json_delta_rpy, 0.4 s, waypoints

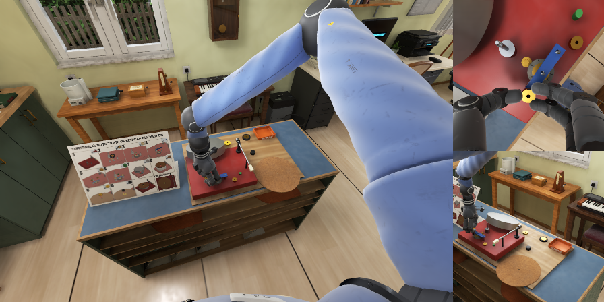R 658 20 951, 3 -4 -100, -76 -65 1, 12, tips 0 -21 158, 15 14 161, -15 13 160. Base. Head -7 46. Camera 138 -12 1674, 69 -8 -72, -12 -99 0

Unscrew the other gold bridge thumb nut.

{"arm": {"position": {"x": 0.2, "y": 0.0, "z": 1.0}, "rotation": {"roll": -0.1, "pitch": 2.4, "yaw": 47.0}, "grip": 0.00, "thumb": {"thumb_x": 0.0, "thumb_y": 7.3, "thumb_z": -3.9}, "index": {"index_x": 0.0, "index_y": -7.7, "index_z": -3.6}, "middle": {"middle_x": 0.0, "middle_y": -4.4, "middle_z": -3.1}}, "base": {"forward": 0.0, "left": 0.1, "turn_left": 0.0}}
